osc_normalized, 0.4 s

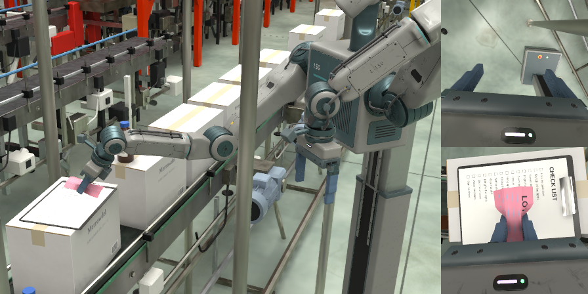R 838 -313 329, 41 -34 -85, -62 -78 1, 23. L 450 379 581, 0 0 -100, 0 -100 0, 110. Camera 1172 1369 1178, -40 -83 -39, -90 42 3

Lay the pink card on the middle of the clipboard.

[0.073, -0.017, -0.036, 0.006, -0.003, 0.000, 0.66, 0.000, 0.000, 0.000, 0.000, 0.000, 0.000, -1.00]
